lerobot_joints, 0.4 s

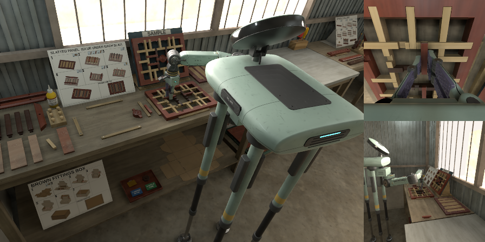R joints 40 104 -82 119 -74 90 -20, 609 155 36, 0 0 -100, 98 19 0, 13. Torso joints 579. Base. Camera -547 612 861, 70 -34 -63, -35 -93 11
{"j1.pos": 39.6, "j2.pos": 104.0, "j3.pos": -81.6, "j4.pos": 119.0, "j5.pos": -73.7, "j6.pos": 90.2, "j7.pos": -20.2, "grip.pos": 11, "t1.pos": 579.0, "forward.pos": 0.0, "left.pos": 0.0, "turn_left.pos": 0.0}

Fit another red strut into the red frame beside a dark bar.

{"j1.pos": 39.5, "j2.pos": 103.4, "j3.pos": -82.6, "j4.pos": 119.5, "j5.pos": -74.7, "j6.pos": 89.5, "j7.pos": -20.0, "grip.pos": 0, "t1.pos": 579.0, "forward.pos": -0.1, "left.pos": 0.0, "turn_left.pos": 0.0}
